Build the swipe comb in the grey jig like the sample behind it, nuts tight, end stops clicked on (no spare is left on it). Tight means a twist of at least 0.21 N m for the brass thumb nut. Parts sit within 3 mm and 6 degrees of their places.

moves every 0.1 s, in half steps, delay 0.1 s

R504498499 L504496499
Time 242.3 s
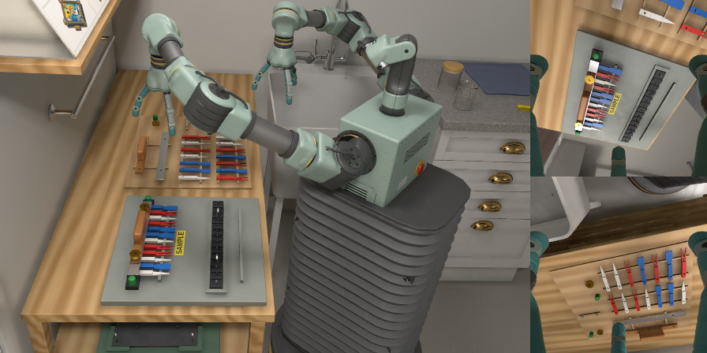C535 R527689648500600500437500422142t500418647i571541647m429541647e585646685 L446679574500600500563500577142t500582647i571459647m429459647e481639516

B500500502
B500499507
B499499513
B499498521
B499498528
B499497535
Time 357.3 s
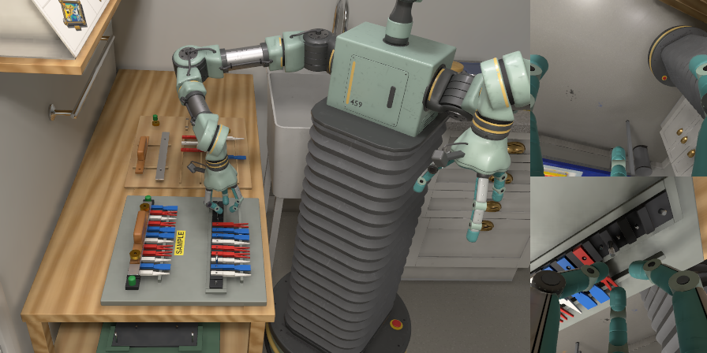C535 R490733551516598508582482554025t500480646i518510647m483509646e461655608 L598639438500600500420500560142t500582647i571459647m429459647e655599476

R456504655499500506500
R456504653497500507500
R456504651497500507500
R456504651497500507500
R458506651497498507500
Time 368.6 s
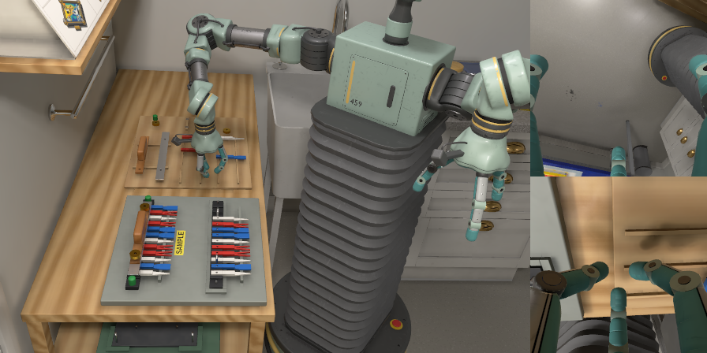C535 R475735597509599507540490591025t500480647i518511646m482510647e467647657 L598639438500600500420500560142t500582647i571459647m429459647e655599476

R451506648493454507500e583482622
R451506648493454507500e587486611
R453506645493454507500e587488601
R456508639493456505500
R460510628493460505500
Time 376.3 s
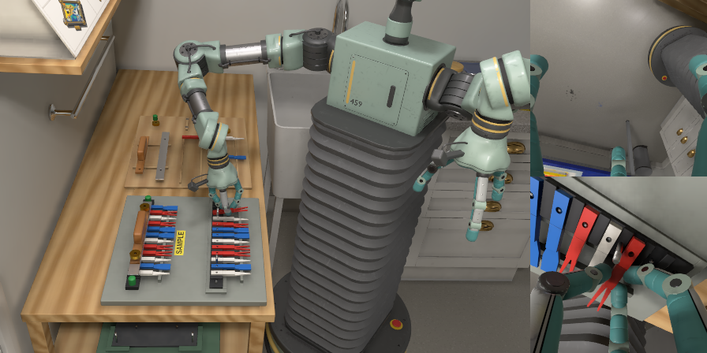C535 R492741555520598495496505600013t500483646i511508646m488507646e460656620 L598639438500600500420500560142t500582647i571459647m429459647e655598476

hold
R502498502
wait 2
Rt500504499i498498499m503498499
Rt500501500i502500500m499500500
Rt500498500i505502501m495502501
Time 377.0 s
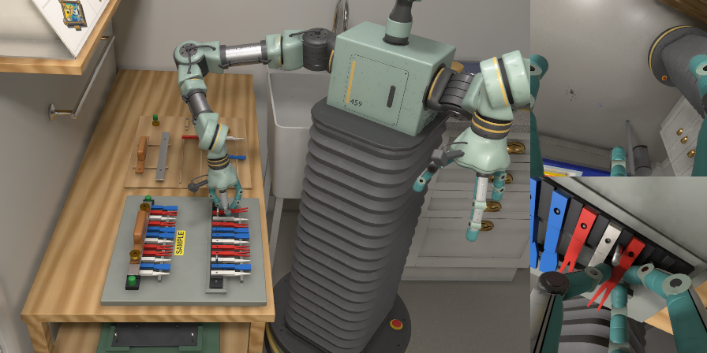C535 R492741555520598495496505600013t500483646i511508646m489508646e460656620 L598639438500600500420500560142t500582647i571459647m429459647e655598476

Rt500497500i506502501m494502501
Rt500497500i506502501m494502501
Ri506502501m497501500
Ri506502501
Ri506502502
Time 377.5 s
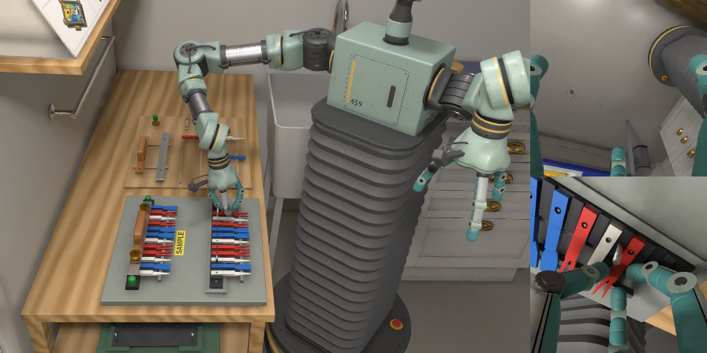C535 R492741555520598495496505600023t500480647i515509646m482510647e460656620 L598639438500600500420500560142t500582647i571459647m429459647e655598476

R501488504i506502502
R499466506e497478505
R500452514i506502502
R500448526i501501500
R501462542500498502500i498499500
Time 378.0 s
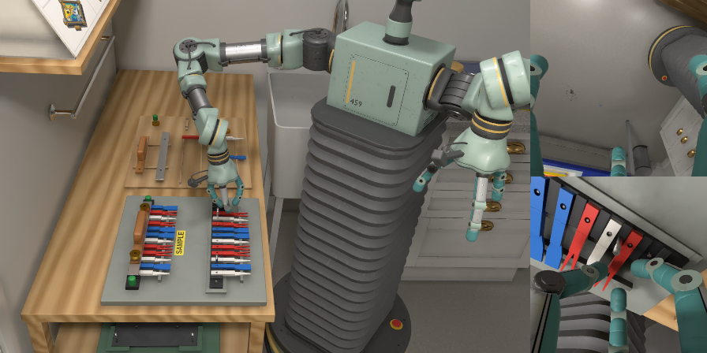C535 R492737556520598495496506600028t500479647i521511647m482510646e460654621 L598639438500600500420500560142t500582647i571459647m429459647e655598476

R501476555501498504500i497499499
R498490575501498506500
R498498600501500508500
R496504626502500510500i499500500
R497508644502498510500
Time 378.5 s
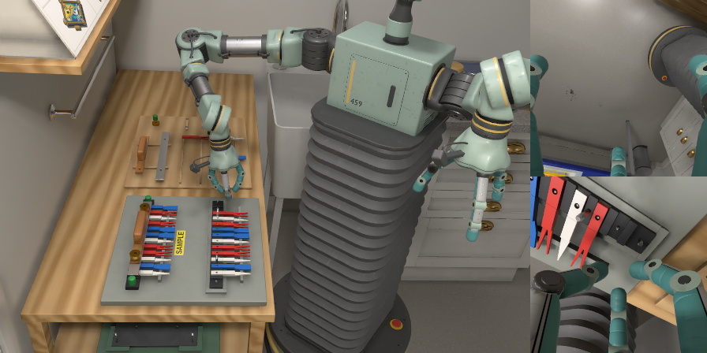C535 R491733568517598496495505600026t500479647i519510646m482510646e460650632 L598639438500600500420500560142t500582647i571459647m429459647e655598476

R496508653502498512500
R497510656504498512500
R499510656504498512500
R497508656504498512500
R497508656504498512500
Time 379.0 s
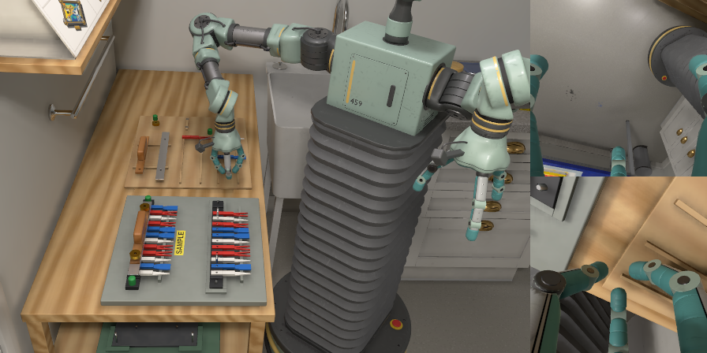C535 R490736597509600497494503600025t500479647i518510647m482510646e468648658 L598638438500600500420500560142t500582647i571459647m429459647e655598476

R497508656502498512500e595464635
R499510654504498512500e602464627 Le491502497
R500510648502498512500
R500514626
R499522595503500506500
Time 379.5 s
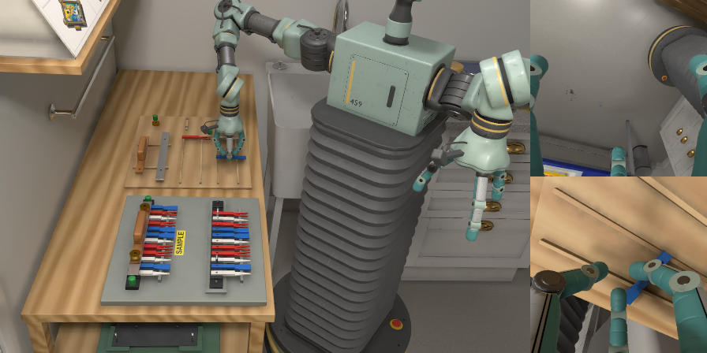C535 R489738626502600499492501600025t500479647i518510647m482510646e486641684 L598638438500600500420500560142t500582647i571459647m429459647e655599476

R500522561503500504500
R499516531
hold
hold
hold
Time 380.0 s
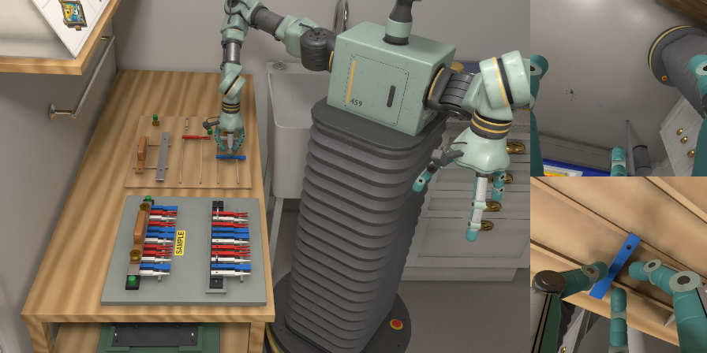C535 R489741636500600500492500600025t500479647i518510647m482510646e494638691 L598639438500600500420500560142t500582647i571459647m429459647e655599476

hold
hold
R504508501
R506518501
R506524499
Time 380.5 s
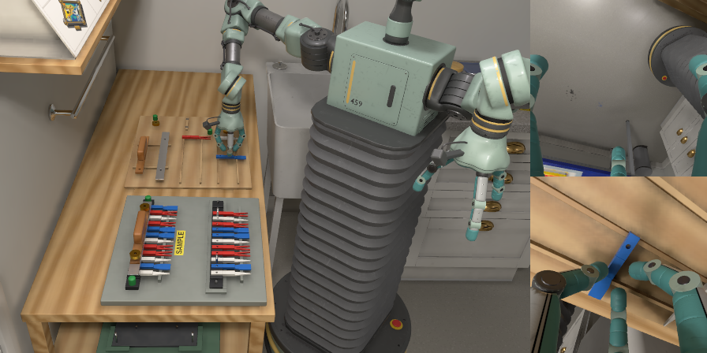C535 R489742636500600500492500600025t500479647i518510647m482510646e494638691 L598638438500600500420500560142t500582647i571459647m429459647e655599476

R504522499
R502518500
R502512502
hold
hold
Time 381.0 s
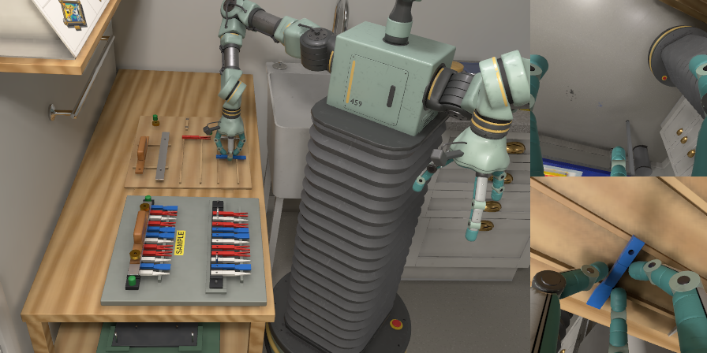C535 R489746636500600500492500600025t500479647i518510647m482510646e491640689 L598639438500600500420500560142t500582647i571459647m429459647e655599476

hold
Rt500505500i496498500m503498500
Rm504498500
Rt500506500i496497500
Rt500501500i495497500m504498500
Rm500499500
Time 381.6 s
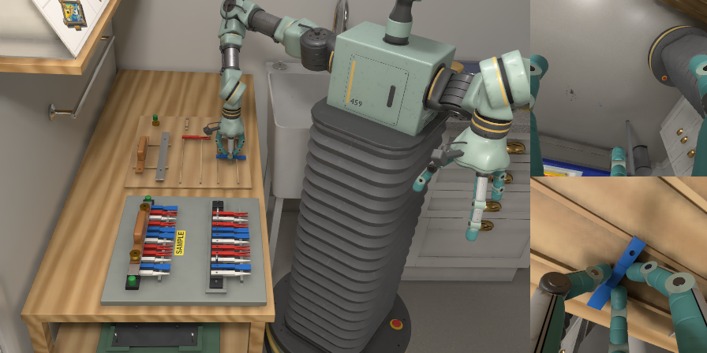C535 R489746636500600500492500600018t500483647i515509647m485509647e491640688 L598639438500600500420500560142t500582647i571459647m429459647e655599476

Rt500502499i498499499m500499500
Rt500507497i496497497m504497497
Rt500508497i496496497m506496497
hold
Rt500506498m504496498
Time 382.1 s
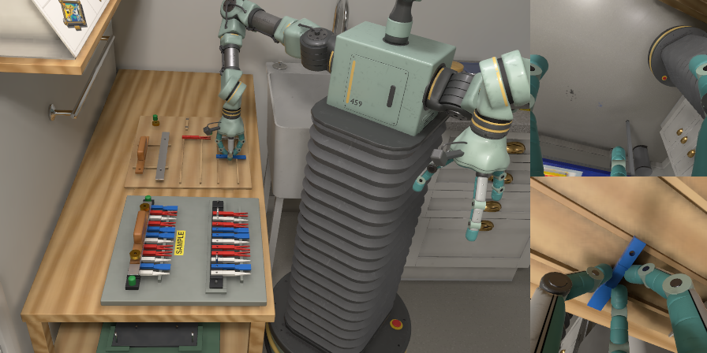C535 R489746636500600500492500600014t500484647i512508646m487509646e491640688 L598639438500600500420500560142t500582647i571459647m429459647e655599476

hold
Rm502496499
hold
hold
R503478493
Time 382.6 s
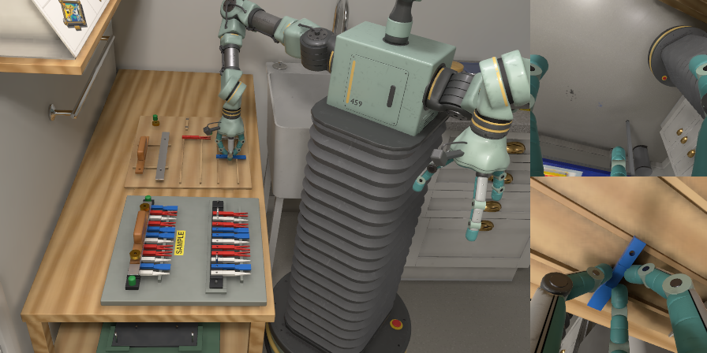C535 R489746636500600500492500600014t500484647i512508646m488508646e491640688 L598639438500600500420500560142t500582647i571459647m429459647e655599476

R503460481
R504450451500500498500
R505452418499500494500i495496497m504497497
R506462386501500492500
R504470364500502490500
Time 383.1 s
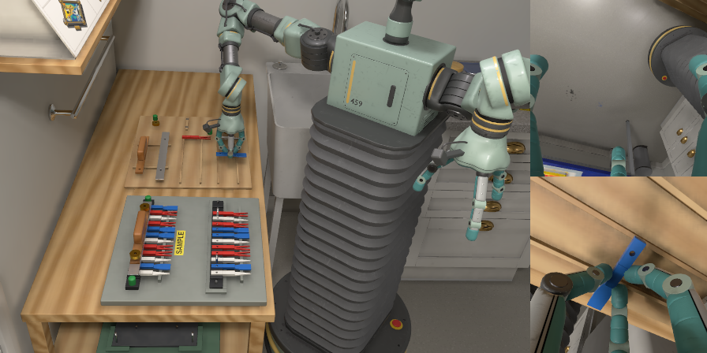C535 R490740629501600500492500600013t500484647i511508646m489508645e490640687 L598638438500600500420500560142t500582647i571459647m429459647e655599476

R504474351500502490500i499496499m501496499
R506476349500502488500i498496498m502497499
R508476349500500488500
R510476348500500488500e422522345
R509478346500500490500e431514339
